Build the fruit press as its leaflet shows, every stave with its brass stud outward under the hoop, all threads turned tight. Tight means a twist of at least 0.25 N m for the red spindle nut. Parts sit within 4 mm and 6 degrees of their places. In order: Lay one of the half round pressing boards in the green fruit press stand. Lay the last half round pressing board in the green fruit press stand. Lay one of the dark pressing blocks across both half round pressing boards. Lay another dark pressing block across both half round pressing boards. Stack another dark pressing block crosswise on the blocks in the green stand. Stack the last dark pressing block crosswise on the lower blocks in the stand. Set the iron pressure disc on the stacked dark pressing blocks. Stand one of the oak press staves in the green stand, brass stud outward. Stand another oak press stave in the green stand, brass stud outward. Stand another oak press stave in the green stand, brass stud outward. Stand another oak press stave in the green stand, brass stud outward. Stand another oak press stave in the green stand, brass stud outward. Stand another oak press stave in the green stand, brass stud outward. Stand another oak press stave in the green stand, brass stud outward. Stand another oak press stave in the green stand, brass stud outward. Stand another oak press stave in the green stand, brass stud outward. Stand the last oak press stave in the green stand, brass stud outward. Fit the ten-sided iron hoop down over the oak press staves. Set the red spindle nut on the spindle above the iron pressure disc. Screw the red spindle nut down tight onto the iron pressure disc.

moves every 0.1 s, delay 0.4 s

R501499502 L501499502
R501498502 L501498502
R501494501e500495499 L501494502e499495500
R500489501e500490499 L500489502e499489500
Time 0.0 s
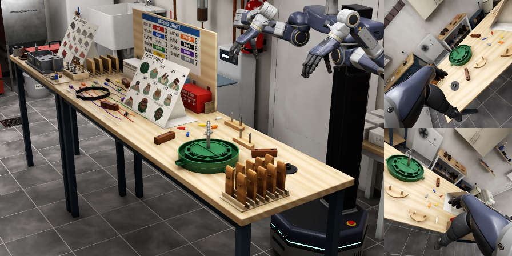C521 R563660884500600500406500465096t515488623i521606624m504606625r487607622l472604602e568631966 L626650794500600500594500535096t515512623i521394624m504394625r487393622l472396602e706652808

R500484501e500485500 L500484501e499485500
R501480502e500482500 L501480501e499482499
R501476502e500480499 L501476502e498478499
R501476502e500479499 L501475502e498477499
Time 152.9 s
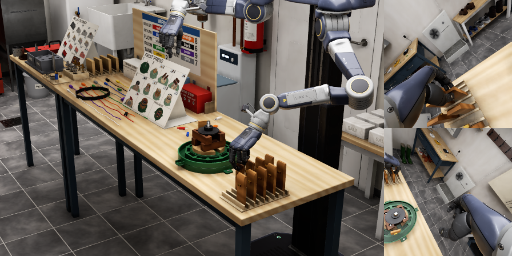C521 R485630794500600500455500411028t515517625i515577625m506544574r490540566l479539560e510599891 L543707701500600500584500554009t515466626i524442627m507442626r490460566l479460559e642642702

Lr500500497l501500498
Lr500500497l500500498
hold
Lr500500497l500500498
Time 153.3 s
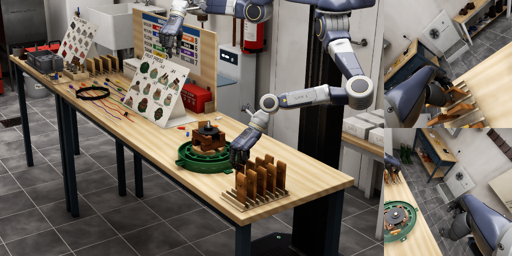C521 R485630794500600500455500411028t515517625i515577625m506544574r490540566l479539560e510599891 L543707701500600500584500554007t515464624i524442626m506442625r490460563l479460557e642642702

hold
Lr500499498l500499498
L501495501
L501487500
L501475500r499499499l500499499
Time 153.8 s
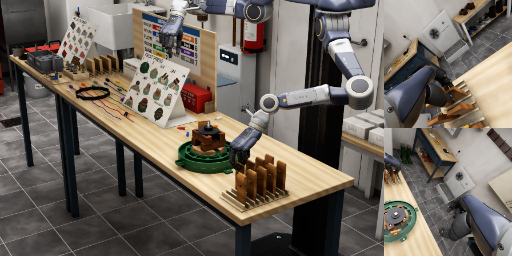C521 R485630794500600500455500411028t515517625i515577625m506544574r490540566l479539560e510599891 L543707701500600500584500554007t515464624i524442626m507442625r490460559l479460553e642642702

L501462501501500500500e500482488
L501453502501501500500e499476485
L500449504500503500500r500498499e497474485
L499451512499509500500e496473486
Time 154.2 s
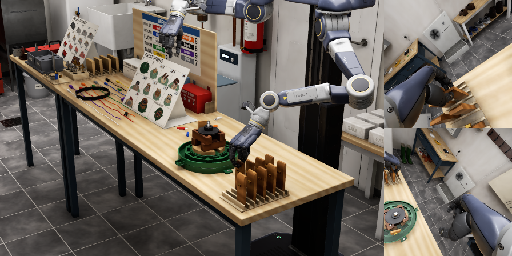C521 R485630794500600500455500411028t515517625i515577625m506544574r490540566l479539560e510599891 L543703701500600500584500554007t515464624i524442626m507442625r491459557l479459552e643641702

L497456524499518500500e495472487
L496465533499525499500e493474488
L495474538499528499500e490477490
L494480539499529500500e487482493
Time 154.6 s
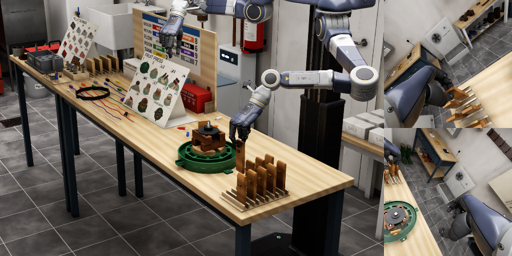C521 R485630794500600500455500411028t515517625i515577625m506544574r490540566l479539560e510599891 L543683702500600500586500551007t515464624i524442626m507442625r490457556l478458551e643632696

L494484539499530500500e485484494
L495488539499530501500e485487495
L495490539500530501500
L495491539500530501500
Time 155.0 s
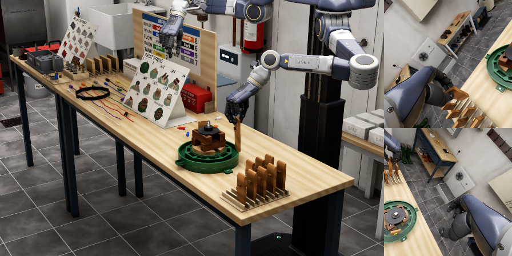C521 R485630794500600500455500411028t515517625i515577625m506544574r490540566l479539560e510599891 L540668717500600498599500515007t515464624i524442626m507442625r490457556l478458551e640621691

L495492539499530501500
L495492539499530501500
L495492539499529501500
L495492539499529501500e466498504
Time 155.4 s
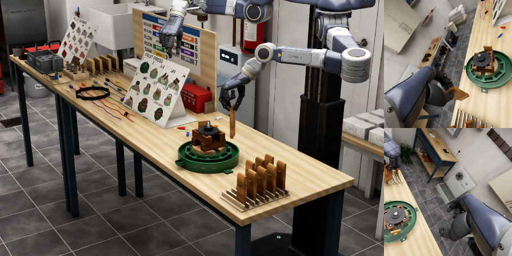C521 R485630794500600500455500411028t515517625i515577625m506544574r490540566l479539560e510599891 L538663734498600496595501469007t515464624i524442626m507442625r490457556l478458551e633614689

L495492539500530501500t503481493i497511496e463499507
L496494539500530501500e462502510
L496495539500530502500e461505514
L495496538500530502500e460504517
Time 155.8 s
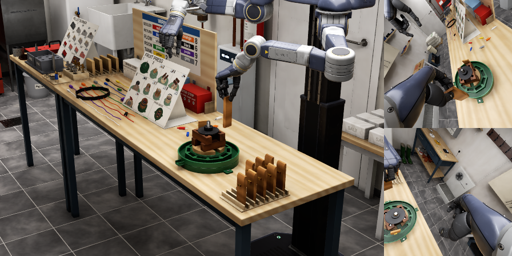C521 R485630794500600500455500411028t515517625i515577625m506544574r490540566l479539560e510599891 L535660751495600496571501430007t515464624i524442626m507442625r490457556l478458551e620614689

L495498538500530502500e458503521
L496502538500529502500e459506525
L496506538500529502500e461507528
L496516536501528502500e463507531
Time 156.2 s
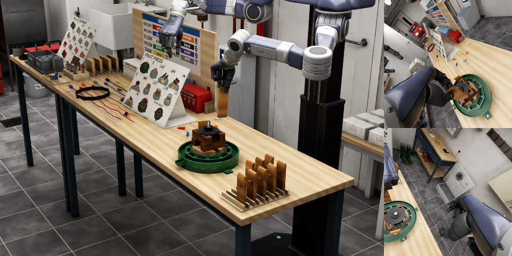C521 R485630794500600500455500411028t515517625i515577625m506544574r490540566l479539560e510599891 L532658769492600498532501405007t515464624i523442626m507442625r490457556l478458551e603614694

L496528533501525502500
L498539523500518501500
L500547510500509501500
L501549501e502523510
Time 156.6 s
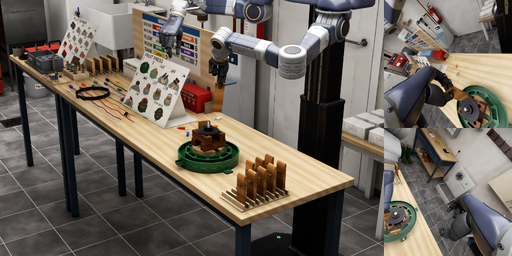C521 R485630794500600500455500411028t515517625i515577625m506544574r490540566l479539560e510599891 L529660786489599503487501401007t515464624i523442626m507442625r490457556l478458551e585616704

L502546499e504519507
L502537499
L502525500
L501514500
